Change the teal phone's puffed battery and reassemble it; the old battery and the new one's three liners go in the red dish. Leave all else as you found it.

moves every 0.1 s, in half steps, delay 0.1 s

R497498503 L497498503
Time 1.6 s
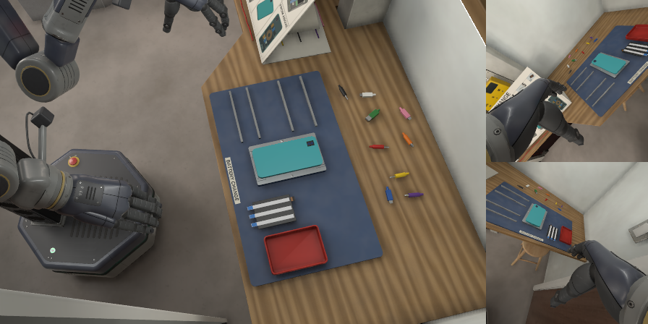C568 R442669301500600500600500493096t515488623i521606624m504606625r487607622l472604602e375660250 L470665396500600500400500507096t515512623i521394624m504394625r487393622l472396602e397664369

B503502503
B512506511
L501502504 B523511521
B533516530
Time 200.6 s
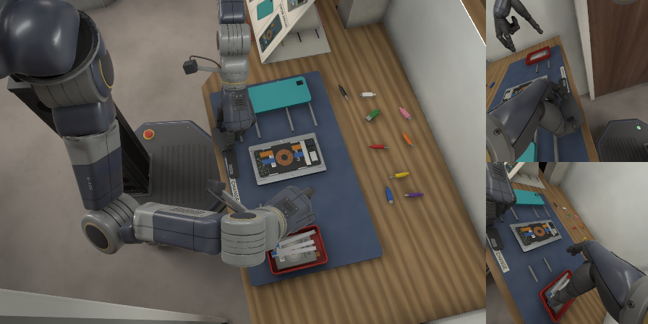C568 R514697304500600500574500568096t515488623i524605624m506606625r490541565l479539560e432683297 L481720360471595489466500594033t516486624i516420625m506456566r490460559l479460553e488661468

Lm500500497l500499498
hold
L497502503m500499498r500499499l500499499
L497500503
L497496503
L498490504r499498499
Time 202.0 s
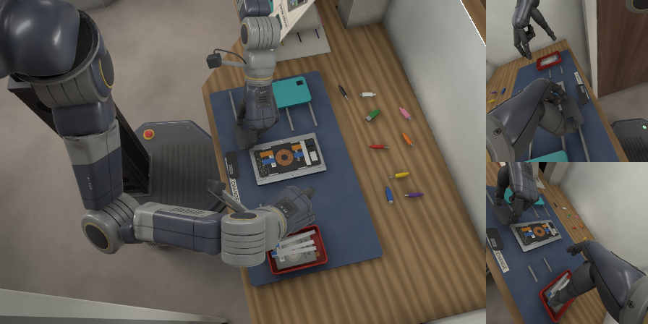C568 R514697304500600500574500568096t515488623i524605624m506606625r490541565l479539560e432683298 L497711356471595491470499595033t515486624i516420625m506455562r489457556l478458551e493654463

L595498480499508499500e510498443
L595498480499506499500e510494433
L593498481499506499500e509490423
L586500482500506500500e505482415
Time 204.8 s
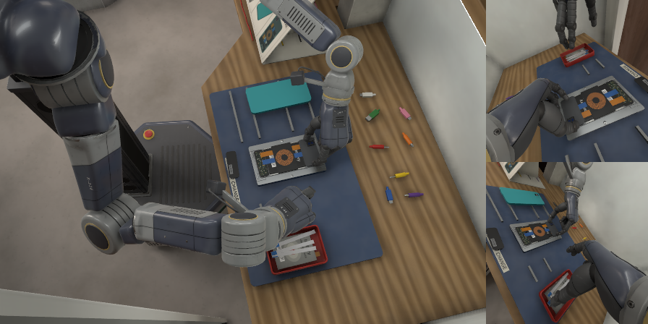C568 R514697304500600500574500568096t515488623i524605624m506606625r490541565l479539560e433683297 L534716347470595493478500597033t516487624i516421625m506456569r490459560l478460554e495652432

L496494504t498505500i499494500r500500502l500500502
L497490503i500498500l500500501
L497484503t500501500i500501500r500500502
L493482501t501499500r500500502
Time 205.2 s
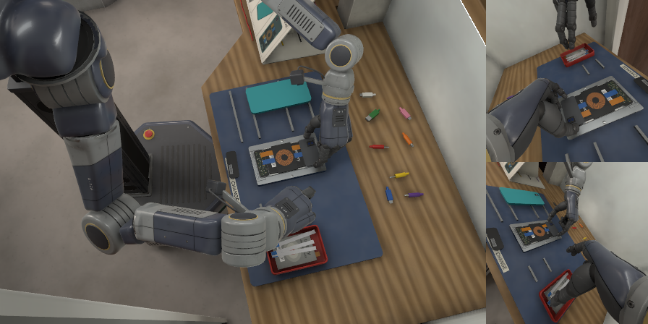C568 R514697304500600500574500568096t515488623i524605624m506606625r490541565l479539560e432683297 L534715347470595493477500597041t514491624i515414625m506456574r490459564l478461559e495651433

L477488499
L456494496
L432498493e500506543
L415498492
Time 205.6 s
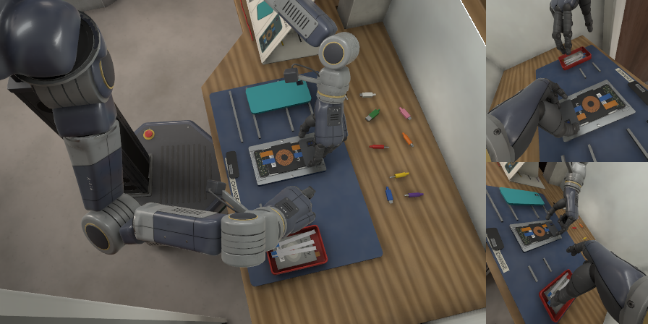C568 R514697304500600500574500568096t515488623i524605624m506606625r490541565l479539560e432683297 L529713347470595493477500597039t515490624i515416625m506456574r490459566l478461559e496652437

L404500492500502500500
L400500490
L400498487e500500518
L400498487e502494511
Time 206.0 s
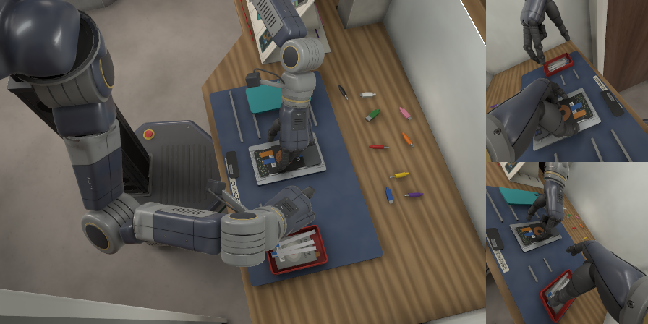C568 R514697304500600500574500568096t515488623i524605624m506606625r490541565l479539560e432683298 L510713344471595494478500598039t515490624i515416625m506456574r490459566l478461559e495654446

L407500489e501498504
L420504491e500502500
L448516496e496508496
L477528499500502500500e493514495
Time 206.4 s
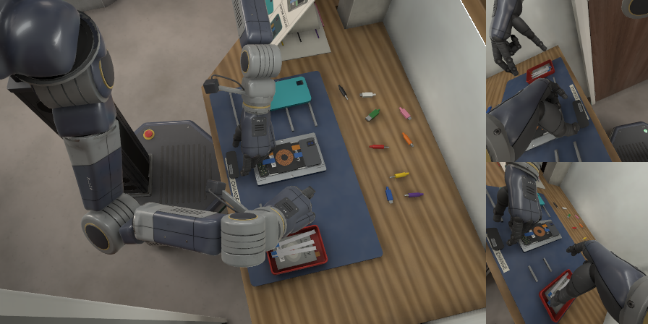C568 R514697304500600500574500568096t515488623i524605624m506606625r490541565l479539560e432683297 L490713342470595494478500598039t515490624i515416625m506456574r490459566l478461559e496653448

L493522501e495512497
Le499504499
hold
hold
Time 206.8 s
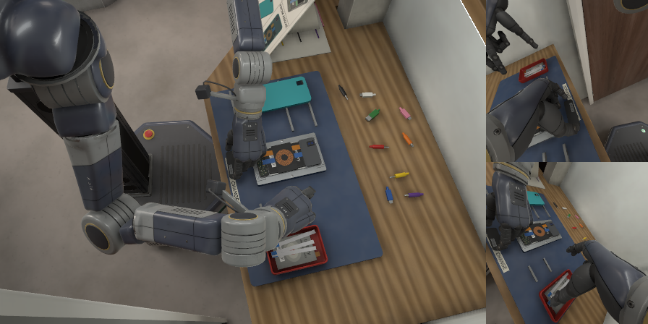C568 R514697304500600500574500568096t515488623i524605624m506606625r490541565l479539560e432683297 L487717341470595494479500598039t515490624i515416625m506456574r490459566l478461559e495655447

L498502504500504500500
L500506503499508501500
L500508503499508501500
L498508504500508500500
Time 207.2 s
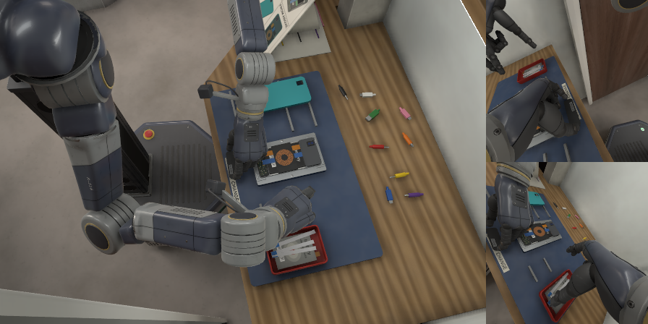C568 R514697304500600500574500568096t515488623i524605624m506606625r490541565l479539560e432683297 L487718341469595494482500598039t515490624i515416625m506456574r490459566l478461559e494656447

L498510504
L497510503
hold
hold
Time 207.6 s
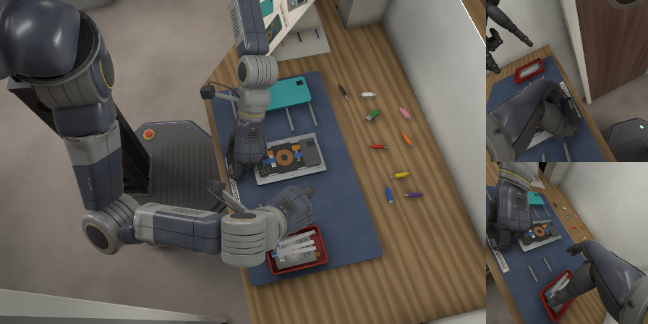C568 R514697304500600500574500568096t515488623i524605624m506606625r490541565l479539560e432683297 L487720342469595495485500599039t515490624i515416625m506456574r490459566l478461559e494657447

Lt500497500i501505500
Lt500489500i501511500
Lt500494500i501507500m500500499
Lt500488499i501513499m500500497r500500497l501499498
Lt500484497i501518497
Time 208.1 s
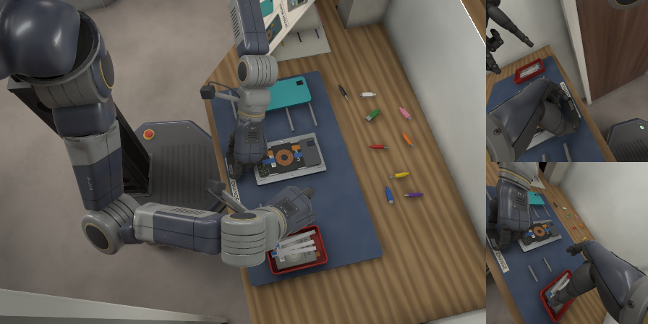C568 R514697304500600500574500568096t515488623i524605624m506606625r490541565l479539560e432683297 L487720342469595495485500599033t516486625i515420625m506456574r490459566l478461559e493657447

Lm500500497r500500497l501499497
Lm500500497r500500497
Lm500500497l500500498
Lm500500497r500500497l500500498
Lm500500497l500500498
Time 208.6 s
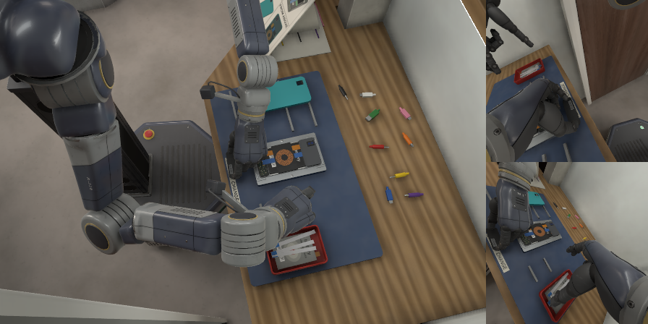C568 R514697304500600500574500568096t515488623i524605624m506606625r490541565l479539560e432683297 L487720342470595495485500599032t516486624i515420625m506456569r490459561l479460555e493657447

Lm500500497r500499497l500499498
hold
Lm500500497r500499497l500499498
hold
L498502504
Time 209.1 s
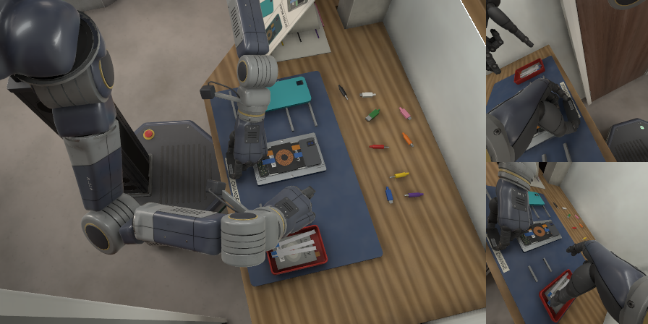C568 R514697304500600500574500568096t515488623i524605624m506606625r490541565l479539560e432683297 L487720342469595495485500599032t516486624i515420625m506456565r490458558l478459553e493658447

L498498504m500499499r500499499l500499499
L498494504
L499488501
L499474501
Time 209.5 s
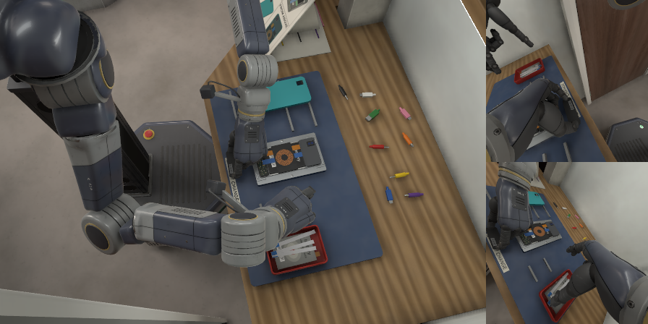C568 R514697304500600500574500568096t515488623i524605624m506606625r490541565l479539560e432683297 L487720342469595495485500599033t515486624i515420625m506455563r490458556l478458551e494657447

L501464501
L520464501500498500500e510478499
L538470501500496500500e509480498
L559482501500494500500e505488493
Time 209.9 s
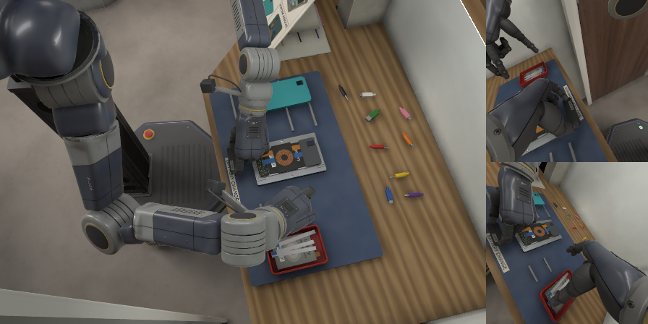C568 R514697304500600500574500568096t515488623i524605624m506606625r490541565l479539560e432683297 L489713342470595495485500599033t515486624i515420625m506455563r490457556l478458551e495654447

L571494501500492500500e502496487
L557504500500494500500
L533512500500496500500
L514510501
